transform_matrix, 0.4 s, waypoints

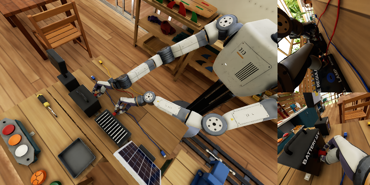R 834 -263 57, 74 33 -59, 38 -93 -4, 6, tips 13 32 124, 15 61 126, 7 45 66, -10 41 59, -21 40 53. L 733 -102 55, 78 36 -52, -41 91 2, 0, tips 15 -39 124, 15 -63 126, 7 -45 66, -10 -42 59, -21 -40 54. Base. Camera 779 162 791, -26 -41 -87, -92 38 9
right matrix: 0.555 0.378 0.741 0.834 0.195 -0.925 0.325 -0.263 0.809 -0.036 -0.587 0.057; gripper: 0.006; thumb: 0.013 0.032 0.124; index: 0.015 0.061 0.126; middle: 0.007 0.045 0.066; ring: -0.010 0.041 0.059; little: -0.021 0.040 0.053
left matrix: -0.478 -0.412 0.776 0.733 -0.202 0.911 0.359 -0.102 -0.855 0.015 -0.518 0.055; gripper: 0.000; thumb: 0.015 -0.039 0.124; index: 0.015 -0.063 0.126; middle: 0.007 -0.045 0.066; ring: -0.010 -0.042 0.059; little: -0.021 -0.040 0.054
base: 0.000 0.000 0.000

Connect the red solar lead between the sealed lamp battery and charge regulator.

right matrix: 0.556 0.378 0.740 0.830 0.195 -0.925 0.326 -0.264 0.808 -0.036 -0.588 0.060; gripper: 0.015; thumb: 0.015 0.026 0.124; index: 0.015 0.066 0.125; middle: 0.006 0.044 0.072; ring: -0.010 0.040 0.066; little: -0.021 0.040 0.059
left matrix: -0.479 -0.418 0.772 0.729 -0.204 0.908 0.366 -0.100 -0.854 0.018 -0.520 0.054; gripper: 0.020; thumb: 0.016 -0.023 0.125; index: 0.015 -0.072 0.125; middle: 0.006 -0.044 0.073; ring: -0.010 -0.040 0.065; little: -0.022 -0.040 0.058
